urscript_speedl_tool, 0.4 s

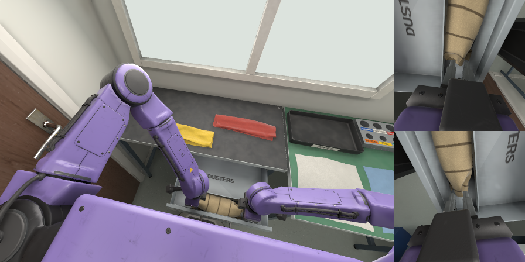R 195 730 73, -2 100 -6, 22 7 97, 20. L -11 732 120, -2 100 -5, -22 -6 -97, 20. Base. Head 12 58. Camera 1477, 0 85 53, 100 0 0

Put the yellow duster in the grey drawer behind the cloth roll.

speedl(in_tool([0.001, 0.004, -0.059, -0.06, -0.01, 0.00]), a=5) # right
rq_move(193) # right
speedl(in_tool([-0.001, -0.005, -0.059, 0.04, -0.01, 0.00]), a=5) # left
rq_move(200) # left
set_base([0.000, 0.000, 0.000])
set_head([0.00, 0.00])
